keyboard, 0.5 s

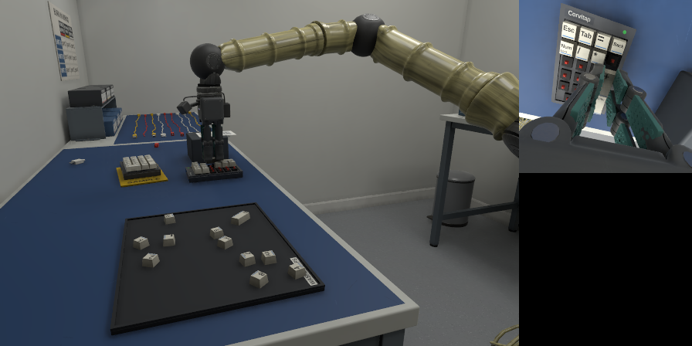R -127 214 911, 0 100 0, -29 0 96, 15. Camera 1129, 0 28 96, 100 1 0

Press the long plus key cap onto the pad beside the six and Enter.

> d1 f4 x14
